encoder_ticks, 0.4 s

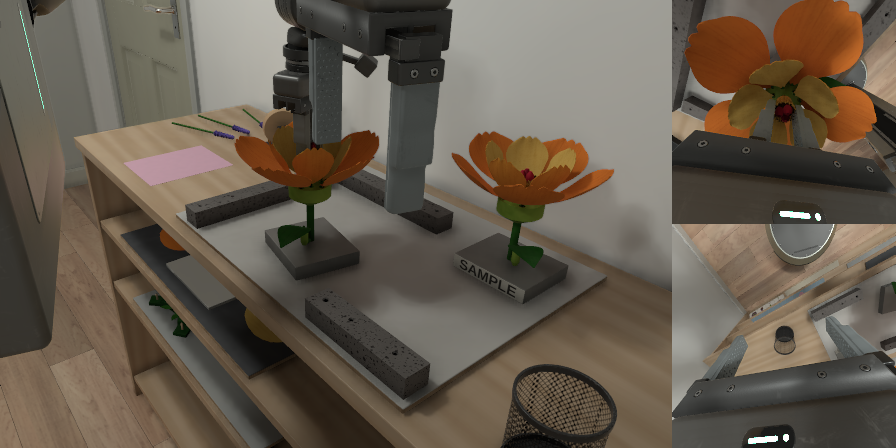R joints 142 37 -102 138 -70 42 -166, 342 -217 1243, 0 0 -100, 0 100 0, 110. L joints 123 28 -127 121 -58 15 -54, 459 219 1078, 0 0 -100, -79 -61 0, 24. Torso joints 810. Base. Camera 201 -524 1371, 33 82 -47, 93 -37 1
3665,2464,888,3616,1246,2527,163,110,3451,2362,606,3424,1383,2222,1429,24,810,0,0,2048

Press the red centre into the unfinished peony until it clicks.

3665,2464,887,3615,1246,2527,162,110,3435,2362,603,3425,1388,2202,1430,20,810,0,0,2048
